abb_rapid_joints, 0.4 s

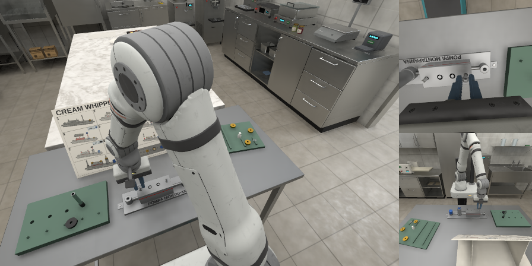R joints -26 21 125 0 34 26, 435 182 99, 0 0 -100, 0 100 0, 14. Torso joints 578. Base. Camera 0 119 715, 68 -27 -68, -37 -93 0
MoveAbsJ [-26.0,21.0,125.2,-0.3,33.7,26.3], vmax, fine, tool0;
g_MoveTo 14.1;
Set_torso [578.0];
Set_base [0.0,0.0,0.0];

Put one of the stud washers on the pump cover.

MoveAbsJ [-25.9,22.2,125.2,-0.3,32.4,26.3], vmax, fine, tool0;
g_MoveTo 10.2;
